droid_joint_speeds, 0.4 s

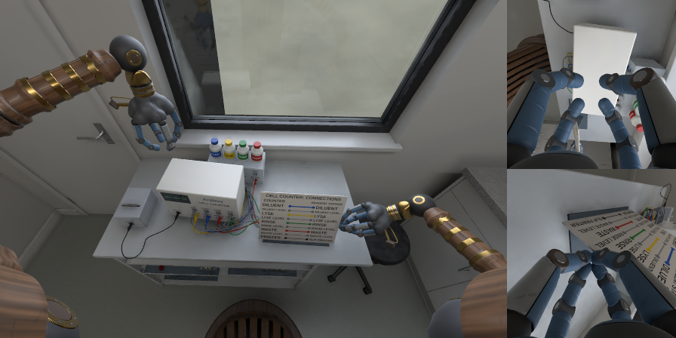R joints 95 60 -111 92 110 -72 -53, 484 -386 931, 2 77 -64, 71 44 55, 5, tips 0 -12 180, 11 0 179, 0 13 180, -12 0 180. L joints 57 89 -82 106 94 -100 -87, 643 312 1266, -7 0 -100, 72 69 -5, 40, tips 0 30 178, 30 0 179, 0 -30 179, -30 0 179. Torso joints 517. Base. Head 0 50. Camera 113 -1 1757, 64 0 -77, 0 -100 0

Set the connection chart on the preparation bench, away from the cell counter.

[0.00, 0.01, 0.02, -0.03, 0.01, -0.03, -0.03, 1.00, 0.000, 0.000, 0.000, 0.000, 0.000, 0.000, 0.000, 0.000, 0.000, 0.000, 0.000, 0.000, -0.02, 0.00, -0.01, -0.01, -0.02, 0.01, 0.00, 0.80, 0.000, 0.000, 0.000, 0.000, 0.000, 0.000, 0.000, 0.000, 0.000, 0.000, 0.000, 0.000, 0.000, 0.000, 0.000, 0.000, 0.00, 0.00]
